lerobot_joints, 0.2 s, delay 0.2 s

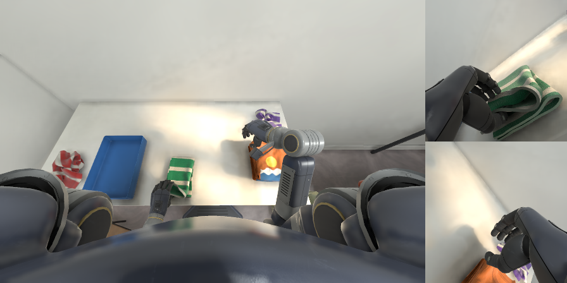R joints 1 -3 2 135 18 -93 -20, 367 -147 244, 8 4 -100, 90 42 9, 30, tips 15 24 124, 21 69 126, 4 69 126, -13 70 121, -27 72 109. L joints -5 -58 2 92 0 39 2, 213 197 45, 59 -4 -81, -81 6 -59, 34, tips 15 -22 124, 21 -71 125, 4 -70 125, -13 -70 122, -28 -71 110. Torso joints 703. Base. Head 0 62. Camera 95 0 745, 47 0 -88, 0 -100 0
{"right_j1.pos": 0.6, "right_j2.pos": -3.1, "right_j3.pos": 1.6, "right_j4.pos": 134.9, "right_j5.pos": 18.0, "right_j6.pos": -92.7, "right_j7.pos": -19.8, "right_grip.pos": 31, "right_thumb_x.pos": 14.8, "right_thumb_y.pos": 24.2, "right_thumb_z.pos": 124.2, "right_index_x.pos": 20.8, "right_index_y.pos": 69.5, "right_index_z.pos": 125.6, "right_middle_x.pos": 4.1, "right_middle_y.pos": 69.4, "right_middle_z.pos": 125.6, "right_ring_x.pos": -12.9, "right_ring_y.pos": 70.0, "right_ring_z.pos": 121.4, "right_little_x.pos": -27.1, "right_little_y.pos": 72.2, "right_little_z.pos": 109.1, "left_j1.pos": -5.4, "left_j2.pos": -58.2, "left_j3.pos": 1.9, "left_j4.pos": 92.5, "left_j5.pos": -0.2, "left_j6.pos": 38.7, "left_j7.pos": 1.7, "left_grip.pos": 35, "left_thumb_x.pos": 14.8, "left_thumb_y.pos": -22.2, "left_thumb_z.pos": 123.9, "left_index_x.pos": 20.9, "left_index_y.pos": -71.3, "left_index_z.pos": 125.3, "left_middle_x.pos": 4.2, "left_middle_y.pos": -70.4, "left_middle_z.pos": 125.4, "left_ring_x.pos": -12.9, "left_ring_y.pos": -70.0, "left_ring_z.pos": 121.8, "left_little_x.pos": -28.4, "left_little_y.pos": -70.8, "left_little_z.pos": 110.2, "t1.pos": 702.7, "forward.pos": 0.0, "left.pos": 0.0, "turn_left.pos": 0.0, "pan.pos": -0.1, "tilt.pos": 61.9}

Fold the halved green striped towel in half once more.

{"right_j1.pos": 0.6, "right_j2.pos": -3.1, "right_j3.pos": 1.6, "right_j4.pos": 134.9, "right_j5.pos": 18.0, "right_j6.pos": -92.7, "right_j7.pos": -19.8, "right_grip.pos": 32, "right_thumb_x.pos": 14.8, "right_thumb_y.pos": 24.3, "right_thumb_z.pos": 124.2, "right_index_x.pos": 20.8, "right_index_y.pos": 69.5, "right_index_z.pos": 124.9, "right_middle_x.pos": 4.1, "right_middle_y.pos": 69.9, "right_middle_z.pos": 125.3, "right_ring_x.pos": -12.9, "right_ring_y.pos": 70.1, "right_ring_z.pos": 121.4, "right_little_x.pos": -27.1, "right_little_y.pos": 72.3, "right_little_z.pos": 109.0, "left_j1.pos": -5.4, "left_j2.pos": -60.3, "left_j3.pos": 1.9, "left_j4.pos": 95.2, "left_j5.pos": -0.2, "left_j6.pos": 38.2, "left_j7.pos": 1.7, "left_grip.pos": 38, "left_thumb_x.pos": 14.9, "left_thumb_y.pos": -20.9, "left_thumb_z.pos": 123.9, "left_index_x.pos": 21.2, "left_index_y.pos": -72.9, "left_index_z.pos": 125.0, "left_middle_x.pos": 4.1, "left_middle_y.pos": -72.9, "left_middle_z.pos": 125.0, "left_ring_x.pos": -12.0, "left_ring_y.pos": -72.7, "left_ring_z.pos": 121.3, "left_little_x.pos": -28.0, "left_little_y.pos": -75.0, "left_little_z.pos": 109.5, "t1.pos": 702.8, "forward.pos": -0.1, "left.pos": -0.1, "turn_left.pos": 0.0, "pan.pos": -0.1, "tilt.pos": 61.9}
